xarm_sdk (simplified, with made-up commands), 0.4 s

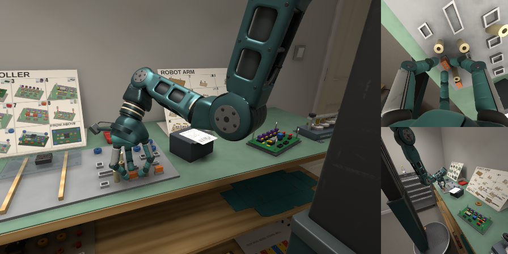R 343 201 39, 0 0 -100, 48 -88 0, 28, tips 0 -23 152, 19 11 152, -19 11 152. Base. Camera -167 290 365, 83 -43 -36, -45 -89 3
arm.set_servo_cartesian([343.1, 201.0, 38.8, 179.9, 0.1, 28.8])
arm.set_gripper_position(161)
arm.move_thumb(0.0, -22.5, 152.3)
arm.move_index(19.1, 11.0, 152.2)
arm.move_middle(-19.4, 11.2, 152.3)
base.move(0.0, 0.0, 0.0)

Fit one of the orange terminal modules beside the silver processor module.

arm.set_servo_cartesian([343.0, 200.9, 34.4, 179.9, -0.1, 28.8])
arm.set_gripper_position(121)
arm.move_thumb(0.0, -17.5, 152.3)
arm.move_index(15.2, 9.1, 152.2)
arm.move_middle(-15.4, 9.2, 152.3)
base.move(0.1, 0.0, 0.0)
